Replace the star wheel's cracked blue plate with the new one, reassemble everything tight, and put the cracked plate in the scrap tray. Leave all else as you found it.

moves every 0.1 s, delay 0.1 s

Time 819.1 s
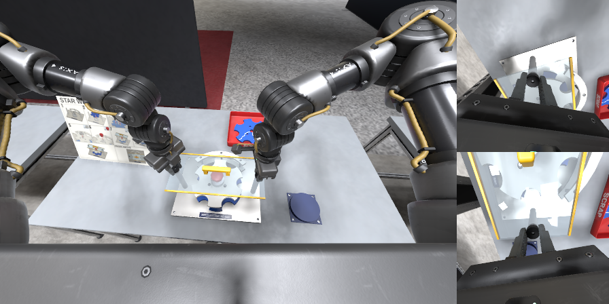C554 R527620312500600500512500599024e580526328 L452620318500600500573500568024e397526321 E500554

R499500500500560500500 L499501500500561500500e500501500
R499500500500559500500 L499501499500560500500
R499500499500560500500e499500500 L499501499500560500500
R499500499500559500500 L499501499500560500500
R499501499500560500500 L499501499500561500500e502499500
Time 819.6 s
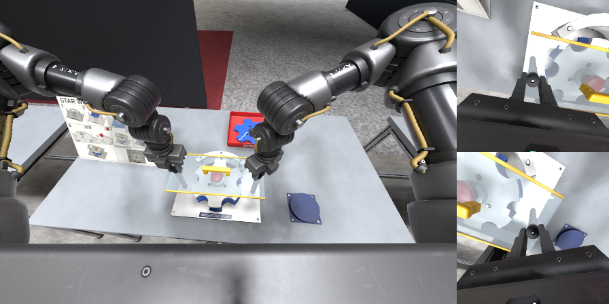C554 R527620312500600500592500539024e580526328 L452621318500600500595500469024e396527321 E500554

R499501499500561500500 L499501500500561500500
R499501499500560500500e498499500 L499501500500561500500
R499501499500561500500 L499501500500562500500
R499501499499560500500 L499501500500561500500
R499501500499554500500 L499501500500555500500e502499500
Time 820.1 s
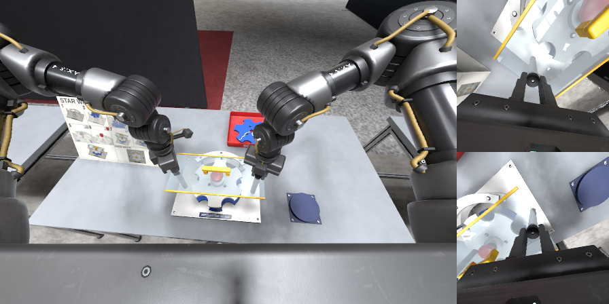C554 R527620312500600501580500440025e579526329 L452621318500600500521500402026e396527321 E500554

R499501501500546500500 L500501500500547500500
R500500500500539500500 L500500500500538500500
R500500500500531500500 L500500499500530500500
R500500500500523500500 L500500499500523500500
R499500500500515500500e500498500 L500500499500517500500
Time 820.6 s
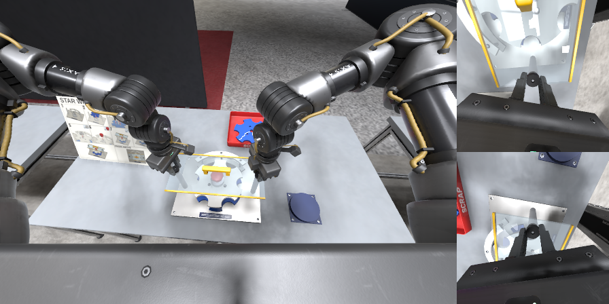C554 R527620312500600500524500403025e580527329 L452621318500600500454500411025e397527321 E500554

R500500500500510500500 L500500499500510500500
hold
hold
R500500500500503500536 L500500499500502500535
hold
